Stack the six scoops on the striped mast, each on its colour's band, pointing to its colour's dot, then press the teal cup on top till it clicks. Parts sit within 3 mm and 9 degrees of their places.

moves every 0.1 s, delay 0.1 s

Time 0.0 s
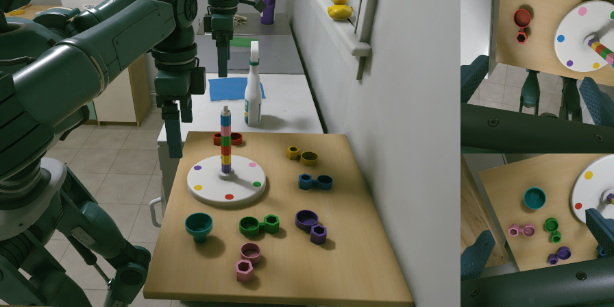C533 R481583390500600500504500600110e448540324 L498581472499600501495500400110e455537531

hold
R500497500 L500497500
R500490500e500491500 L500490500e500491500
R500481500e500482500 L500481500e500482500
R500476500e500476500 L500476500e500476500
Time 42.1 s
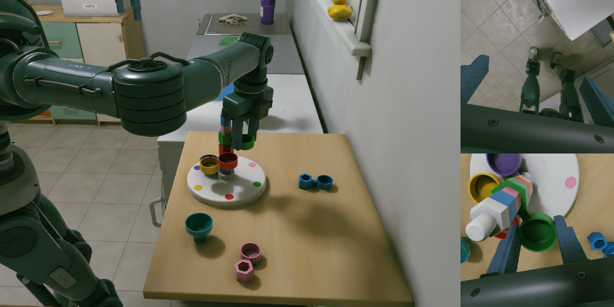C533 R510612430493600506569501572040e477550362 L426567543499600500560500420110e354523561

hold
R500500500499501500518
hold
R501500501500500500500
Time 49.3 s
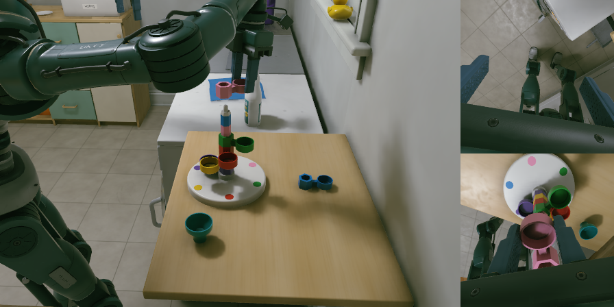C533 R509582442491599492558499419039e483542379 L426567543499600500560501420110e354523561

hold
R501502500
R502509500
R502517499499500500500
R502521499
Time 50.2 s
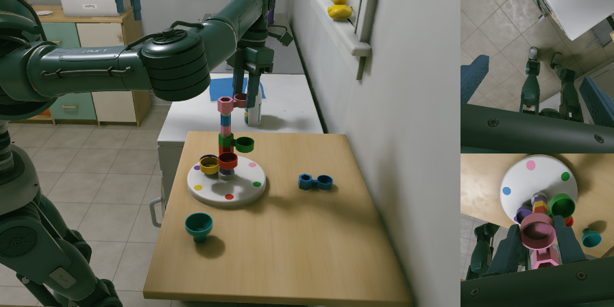C533 R510592442491599492558499419039e483545378 L426567543499600500560500420110e354523561

R500530500e500507498
R500529500
R501522501
R500512501
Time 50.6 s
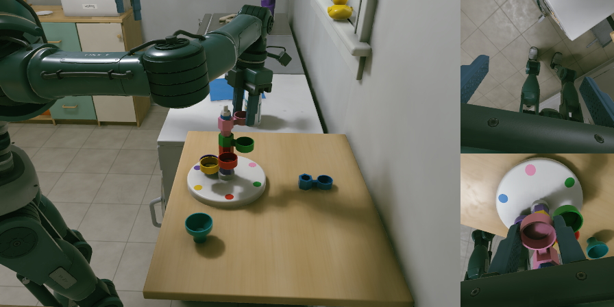C533 R510604442490599491558499419039e483549378 L426567543499600500560500420110e354523561

hold
hold
hold
R500500500500500499517
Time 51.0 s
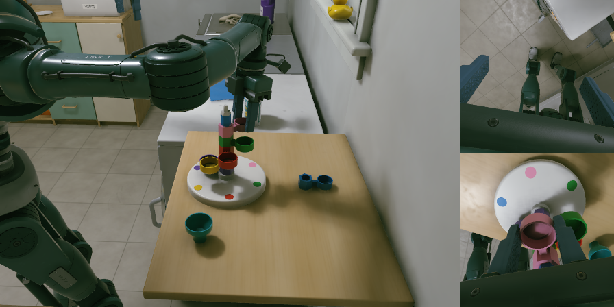C533 R510606442490599491558499419039e483549378 L426567543499600500560500420110e354523561

hold
R500500500500500500500
hold
hold
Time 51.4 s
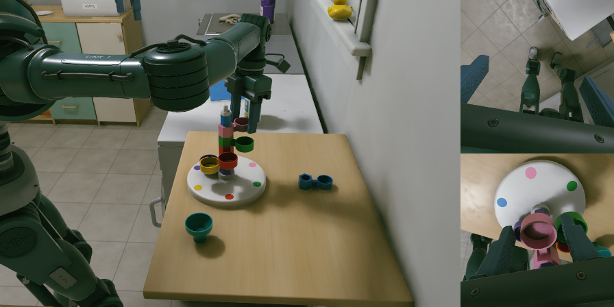C533 R509606442491599492558498419056e483549378 L426567543499600500560500420110e354523561

hold
R506493502500501500500
R515487504501502499500
R532491505504508495500
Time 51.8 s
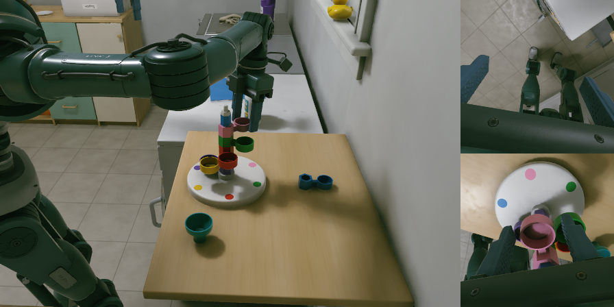C533 R512604443491599492557499418056e484548379 L426567543499600500560500420110e354523561

R548502502506514491500
R558514494507519487500
R559523487507522485500
R557531481506523483500
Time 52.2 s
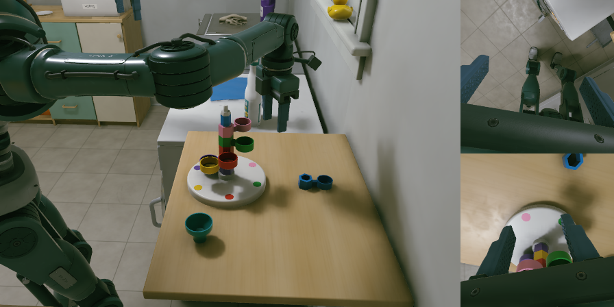C533 R531607442504600500539499408056e484549381 L426567543499600500560500420110e354523561

R555536480505523482500
R550540481504521483500
R543540484503518485500
R530534488501512490500
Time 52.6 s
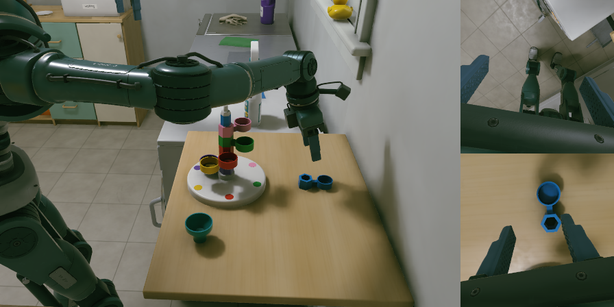C533 R553622434528596502509500400056e484555380 L426567543499600500560500420110e354523561

R518525493
R508514497500502498500
R503506500
hold
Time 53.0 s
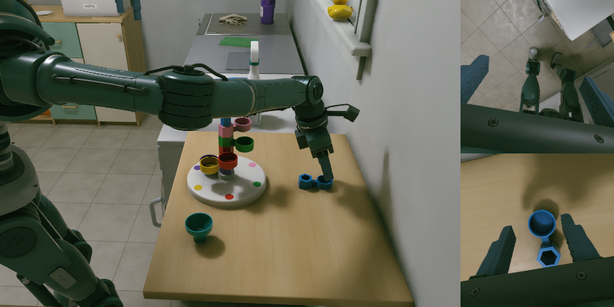C533 R559631431534594500501500400056e485560384 L426567543499600500560500420110e354523561

hold
R501509497
R502518495
R502524496
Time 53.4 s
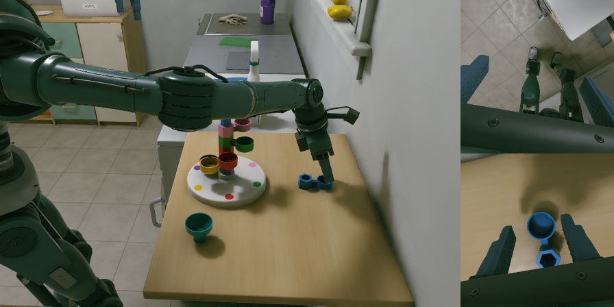C533 R560633431534594500501500400056e485561384 L425567543499600500560500420110e354523561

R501522499
R500513501
R500504501
hold
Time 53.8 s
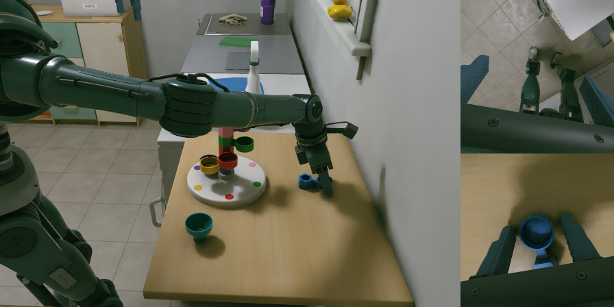C533 R560640430534594500501500400056e485565386 L426567543499600500560500420110e354523561

hold
R500500499500500500460
R500500500500500500460
R500500500500500500460
R500500500500500500460
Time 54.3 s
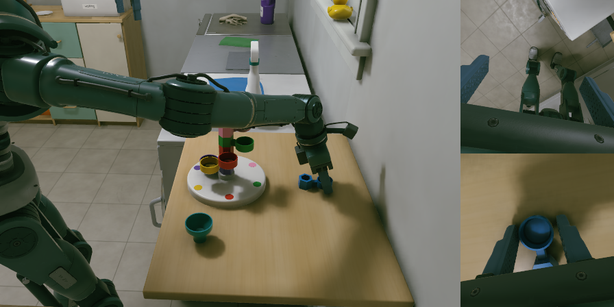C533 R560640430534594500501500400041e485565386 L426567543499600500560500420110e354523561

R500500500500500500462
hold
R500494500e501494500
R500484500
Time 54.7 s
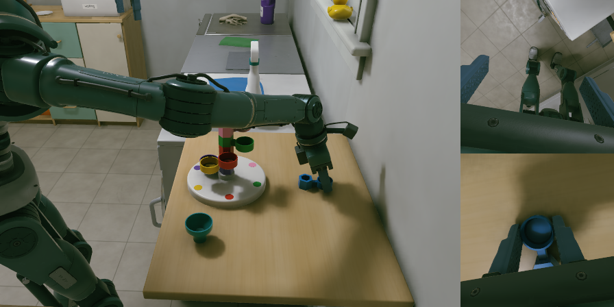C533 R560640430534594500501500400037e485565386 L426567543499600500560500420110e354523561

R497473501500496500500
R493466503500487500500
R490467504500482500500
R488473504500484500500
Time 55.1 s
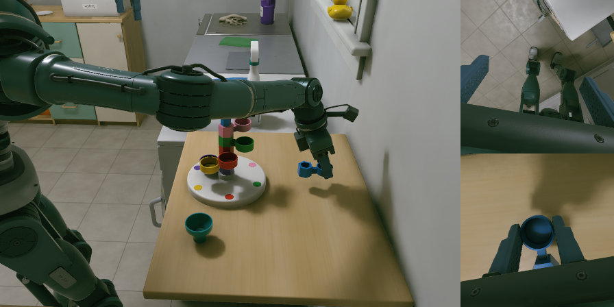C533 R558627431534594505516500401037e484558379 L426567543499600500560500420110e354523561

R490484503500490501500
R495492502
hold
hold
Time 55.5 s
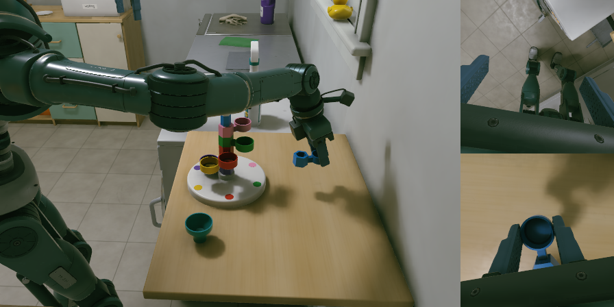C533 R555623432533594508525500403037e483557376 L426567543499600500560500420110e354523561

hold
R497491501500499500500
R492481503500497500500
R483471506500488499500
R473467508500479500500
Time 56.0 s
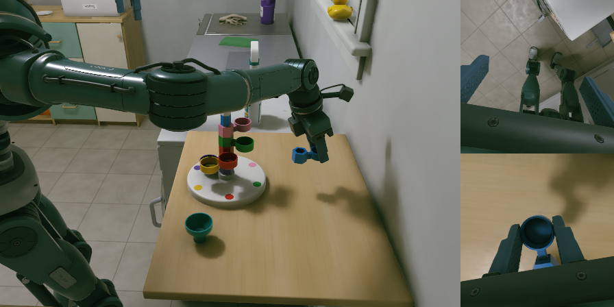C533 R554619433533594509526500404037e483556375 L426567543499600500560500420110e354523561

R467464509500472500500
R464464510501467500500
R462466511501465500500
R461467511500465501500
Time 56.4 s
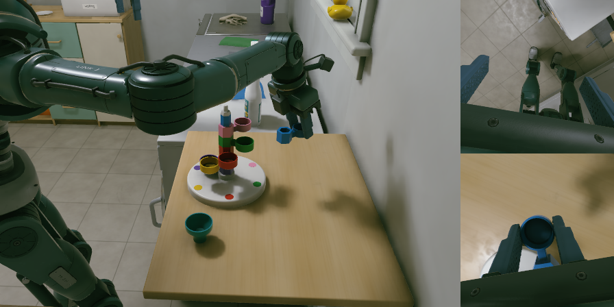C533 R541604436528594521560500420037e479552366 L426567543499600500560500420110e354523561

R460468511500465501500e493492489
R458470511500464501500e494492491
R456473511500465501500
R455476512500466501500
